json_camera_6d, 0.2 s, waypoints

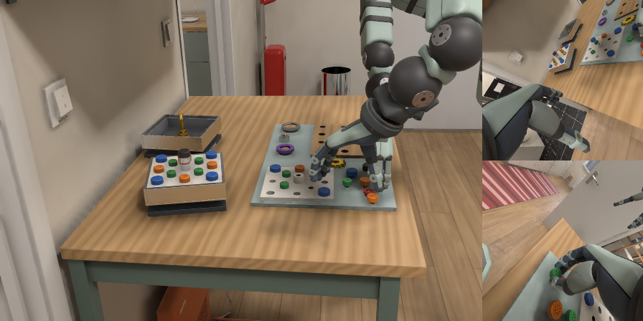R 307 43 1146, 6 91 41, -26 41 -88, 14, tips 13 27 104, 20 54 105, 5 53 105, -9 34 52. L 174 30 853, 5 91 41, 81 20 -55, 81, tips 13 10 103, 18 -89 104, 3 -89 105, -11 -90 102. Base. Camera 563, -5 -91 -40
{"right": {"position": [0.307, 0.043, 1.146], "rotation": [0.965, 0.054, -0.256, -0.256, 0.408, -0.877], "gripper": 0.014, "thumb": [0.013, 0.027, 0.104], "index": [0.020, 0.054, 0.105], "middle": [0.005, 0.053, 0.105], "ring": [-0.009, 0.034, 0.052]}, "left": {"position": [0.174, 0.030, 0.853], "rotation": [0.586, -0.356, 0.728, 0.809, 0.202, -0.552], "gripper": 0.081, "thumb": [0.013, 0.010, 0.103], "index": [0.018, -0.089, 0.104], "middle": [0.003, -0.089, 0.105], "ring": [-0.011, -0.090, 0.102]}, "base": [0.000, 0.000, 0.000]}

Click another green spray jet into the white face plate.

{"right": {"position": [0.249, 0.017, 1.175], "rotation": [0.958, 0.063, -0.280, -0.281, 0.404, -0.870], "gripper": 0.000, "thumb": [0.014, 0.038, 0.101], "index": [0.019, 0.048, 0.103], "middle": [0.005, 0.048, 0.103], "ring": [-0.009, 0.034, 0.050]}, "left": {"position": [0.174, 0.030, 0.854], "rotation": [0.580, -0.356, 0.733, 0.813, 0.200, -0.547], "gripper": 0.081, "thumb": [0.013, 0.010, 0.103], "index": [0.018, -0.089, 0.104], "middle": [0.003, -0.089, 0.105], "ring": [-0.011, -0.090, 0.102]}, "base": [0.000, 0.000, 0.000]}
